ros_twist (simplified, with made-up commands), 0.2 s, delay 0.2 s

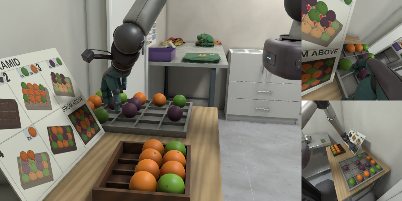R 588 57 943, -1 -6 -100, 60 -80 4, 65, tips 15 7 124, 24 87 125, 7 87 126, -10 40 66, -22 39 59. Base. Camera 306 929 1205, 18 -95 -27, -98 -19 1

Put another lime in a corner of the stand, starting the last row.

twist: {linear: {x: 0.074, y: -0.085, z: -0.039}, angular: {x: 0.08, y: -0.03, z: -0.10}}
gripper: {position: 0.066}
thumb: {thumb_x: 0.000, thumb_y: 0.000, thumb_z: 0.000}
index: {index_x: 0.000, index_y: 0.000, index_z: 0.000}
middle: {middle_x: 0.000, middle_y: 0.000, middle_z: 0.000}
ring: {ring_x: 0.000, ring_y: 0.000, ring_z: 0.000}
little: {little_x: 0.000, little_y: 0.000, little_z: 0.000}
cmd_vel: {linear: {x: 0.000, y: 0.000}, angular: {z: 0.00}}
